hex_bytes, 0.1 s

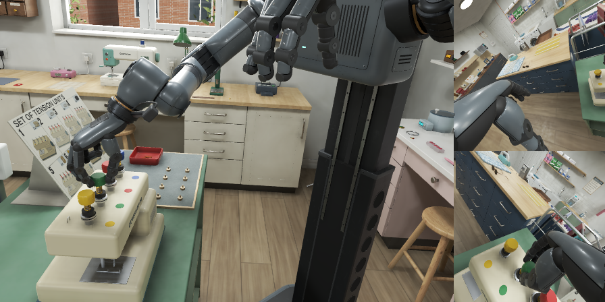R -243 345 620, 1 100 -1, -93 0 -36, 21, tips 17 25 123, 25 60 124, 6 65 124, -13 42 57. L 83 55 392, 0 100 0, 78 0 62, 96, tips 17 13 122, 29 -106 123, 6 -107 125, -18 -107 121. Camera 597, 2 40 92, 100 -6 0

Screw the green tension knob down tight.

7F980E802801801AA1F06800800800800800800800800800800800800800800800800800800000800800800800800800800800800800800800
